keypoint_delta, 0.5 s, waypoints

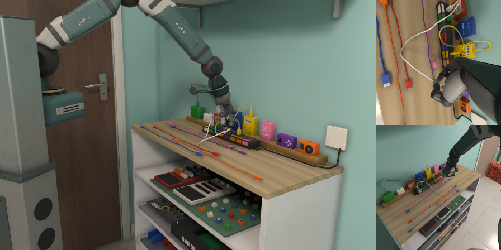R 143 299 1108, 12 86 -50, 44 41 80, 2, tips 17 34 106, 18 57 108, 6 45 62. Base. Camera 376, 0 24 97, 100 -1 0

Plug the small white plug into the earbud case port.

R531505454483518530488508518t501506496i501495497m500500500 B500500500
